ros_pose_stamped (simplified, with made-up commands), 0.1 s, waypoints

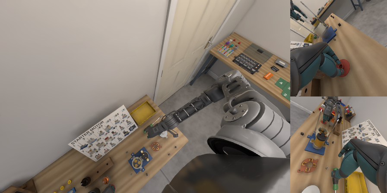R 220 -160 172, 0 0 -100, 46 89 0, 36, tips 15 12 125, 15 81 126, 6 44 74, -10 40 66. L 213 309 20, 13 -3 -99, 17 98 0, 8, tips 15 -30 125, 15 -62 125, 7 -44 67, -10 -41 59. Base. Camera 200 -46 1026, 28 -32 -90, -75 -66 0
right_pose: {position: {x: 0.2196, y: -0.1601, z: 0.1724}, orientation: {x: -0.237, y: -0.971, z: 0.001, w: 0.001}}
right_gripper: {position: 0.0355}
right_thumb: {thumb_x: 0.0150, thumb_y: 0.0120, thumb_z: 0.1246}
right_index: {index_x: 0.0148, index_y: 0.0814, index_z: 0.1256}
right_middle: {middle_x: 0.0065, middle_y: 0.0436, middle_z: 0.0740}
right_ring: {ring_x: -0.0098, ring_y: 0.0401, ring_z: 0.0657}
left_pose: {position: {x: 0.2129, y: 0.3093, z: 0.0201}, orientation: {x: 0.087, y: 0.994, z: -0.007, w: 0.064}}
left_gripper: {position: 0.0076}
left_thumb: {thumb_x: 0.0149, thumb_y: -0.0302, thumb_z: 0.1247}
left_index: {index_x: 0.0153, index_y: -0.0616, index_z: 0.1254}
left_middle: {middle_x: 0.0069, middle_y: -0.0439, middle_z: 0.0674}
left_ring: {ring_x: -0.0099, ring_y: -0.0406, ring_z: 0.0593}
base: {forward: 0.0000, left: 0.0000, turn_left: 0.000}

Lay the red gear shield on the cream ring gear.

right_pose: {position: {x: 0.2192, y: -0.1601, z: 0.1726}, orientation: {x: -0.237, y: -0.971, z: 0.001, w: 0.001}}
right_gripper: {position: 0.0352}
right_thumb: {thumb_x: 0.0149, thumb_y: 0.0114, thumb_z: 0.1246}
right_index: {index_x: 0.0148, index_y: 0.0812, index_z: 0.1256}
right_middle: {middle_x: 0.0065, middle_y: 0.0439, middle_z: 0.0736}
right_ring: {ring_x: -0.0098, ring_y: 0.0406, ring_z: 0.0649}
left_pose: {position: {x: 0.2075, y: 0.2655, z: 0.0746}, orientation: {x: 0.090, y: 0.994, z: -0.010, w: 0.064}}
left_gripper: {position: 0.0000}
left_thumb: {thumb_x: 0.0166, thumb_y: -0.0445, thumb_z: 0.1209}
left_index: {index_x: 0.0173, index_y: -0.0486, index_z: 0.1210}
left_middle: {middle_x: 0.0069, middle_y: -0.0450, middle_z: 0.0626}
left_ring: {ring_x: -0.0099, ring_y: -0.0416, ring_z: 0.0563}
base: {forward: 0.0003, left: 0.0002, turn_left: -0.001}
